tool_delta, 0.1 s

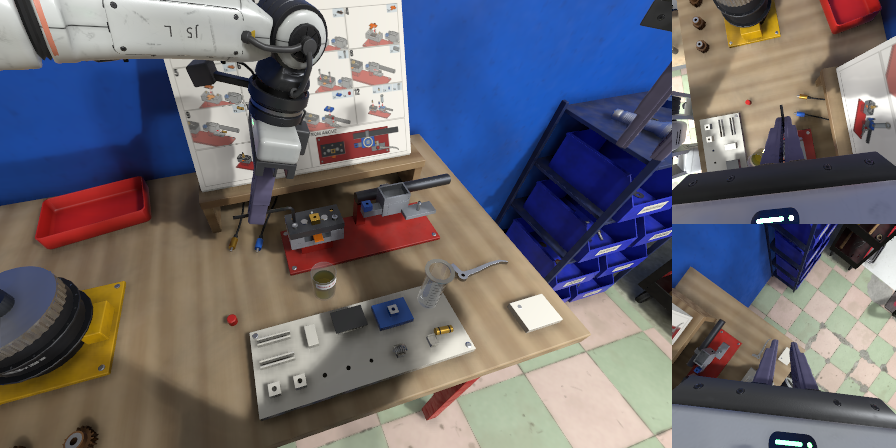R 346 196 303, 18 97 19, 70 0 -71, 22. L -124 353 341, -30 95 -10, -25 2 97, 4. Base. Head 0 48. Camera 483, 0 74 67, 100 0 0

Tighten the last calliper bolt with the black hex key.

R500500500 L501500487500500496496 B500500500 E500500
